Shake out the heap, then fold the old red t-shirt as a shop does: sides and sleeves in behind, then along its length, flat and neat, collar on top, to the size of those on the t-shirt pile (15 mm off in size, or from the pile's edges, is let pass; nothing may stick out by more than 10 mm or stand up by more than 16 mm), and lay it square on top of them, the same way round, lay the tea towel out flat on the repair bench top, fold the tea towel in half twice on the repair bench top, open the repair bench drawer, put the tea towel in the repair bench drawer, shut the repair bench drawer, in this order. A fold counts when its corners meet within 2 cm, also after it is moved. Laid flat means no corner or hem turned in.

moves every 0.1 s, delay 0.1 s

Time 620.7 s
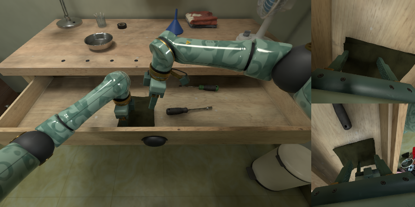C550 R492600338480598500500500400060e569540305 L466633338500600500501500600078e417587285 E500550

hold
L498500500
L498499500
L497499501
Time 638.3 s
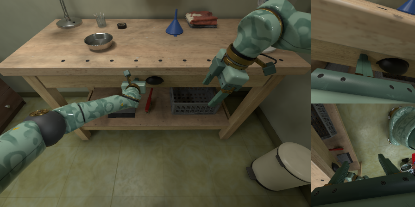C550 R540580329479597509499509400081e612529283 L473622396500533595600500500000e427577294 E500550

L500500503
L501500503501500500500
L500499504
L500499503
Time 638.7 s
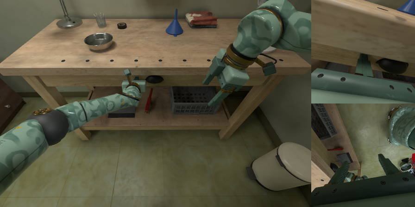C550 R540580329479597509499509400081e612529283 L473622398500532595600500500000e429577295 E500550

L500499503
L500500503
L500500505
L500500500
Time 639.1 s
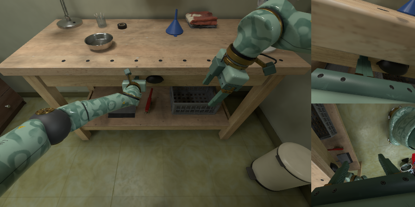C550 R540580329479597509499509400081e612529284 L473622399500532595600500500000e430577295 E500550

hold
hold
hold
hold
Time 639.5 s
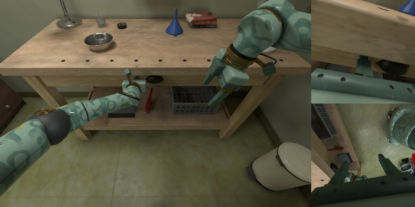C550 R540580329479597509499509400081e612529284 L473622399500532595600500500000e430577295 E500550

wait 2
L500499501
L500499502
L500499503
L500499504
L500499505
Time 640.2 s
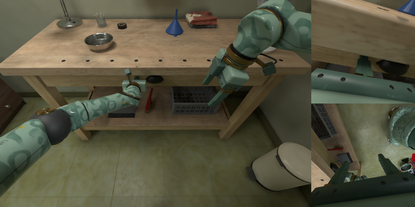C550 R540580329479597509499509400081e612529284 L473622399500532595600500500000e430577295 E500550

L500499506
L500500500
hold
hold
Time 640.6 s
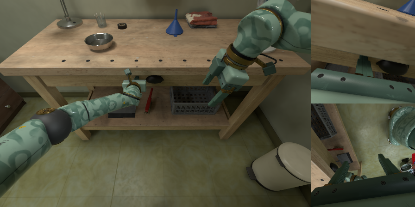C550 R540580329479597509499509400081e612529284 L473622399500532595600500500000e430577295 E500550

L500499501
hold
hold
L499496491500501500510
L497494480499501500516
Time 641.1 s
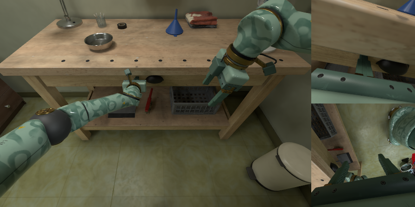C550 R540580329479597509499509400081e612529284 L473622399500532595600500500000e430577295 E500550

L495492467498500500500
L493489459497500500519
L490489457496500500500
L488489457495500500518
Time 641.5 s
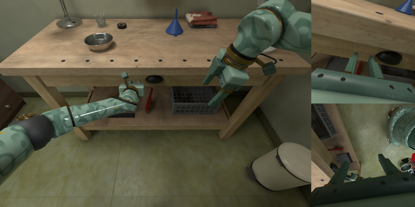C550 R540580329479597509499509400081e612529284 L471619386501535594600500499035e416579291 E500550

L485489457494500500500
L483487458494500500519e466494485
L480487458494500500500
L477487459495500500519
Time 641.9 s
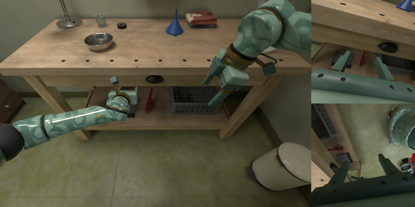C550 R540580329479597509499509400081e612529284 L465614368501542591600500499072e401578284 E500550

L475487460494500501500
L474487462494500501509
L477489470495500500500
L482492479497499500500
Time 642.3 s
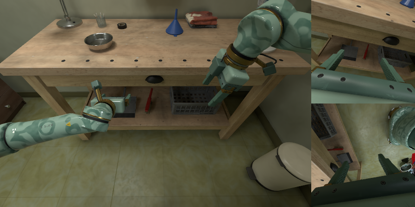C550 R540580329479597509499509400081e612529284 L455609351501550587600500498100e387574275 E500550

L490496488
L497498495499500500500
L500499499
hold
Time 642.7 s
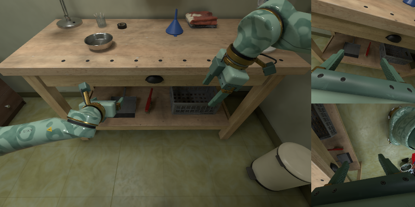C550 R540580329479597509499509400081e612529284 L450607345501552585600500499100e382572271 E500550

hold
hold
hold
hold
